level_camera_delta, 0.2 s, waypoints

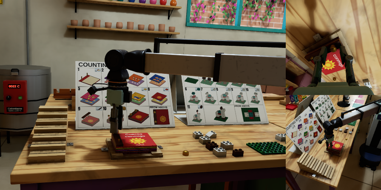R -77 276 906, 0 100 0, 23 0 97, 36. Camera 1202, 1 17 98, 100 -5 0

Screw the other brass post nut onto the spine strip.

R525476493500488500500
